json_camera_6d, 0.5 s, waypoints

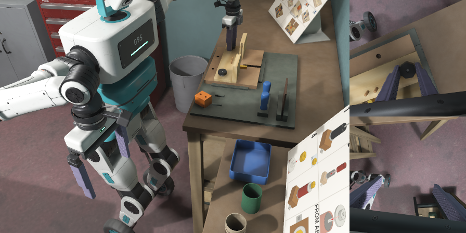R -162 134 792, 7 76 65, -48 60 -64, 128. L 276 -343 1588, 7 76 65, 52 -59 62, 37. Base. Camera 1707, -7 -76 -65
{"right": {"position": [-0.162, 0.134, 0.792], "rotation": [0.872, 0.269, -0.409, -0.485, 0.598, -0.639], "gripper": 0.128}, "left": {"position": [0.276, -0.343, 1.588], "rotation": [-0.852, -0.291, 0.435, 0.518, -0.585, 0.624], "gripper": 0.037}, "base": [0.000, 0.000, 0.000]}

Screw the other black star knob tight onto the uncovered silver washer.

{"right": {"position": [-0.161, 0.135, 0.792], "rotation": [0.872, 0.270, -0.409, -0.485, 0.598, -0.638], "gripper": 0.128}, "left": {"position": [0.276, -0.343, 1.586], "rotation": [0.108, -0.654, 0.748, 0.991, 0.011, -0.133], "gripper": 0.027}, "base": [0.000, 0.000, 0.000]}
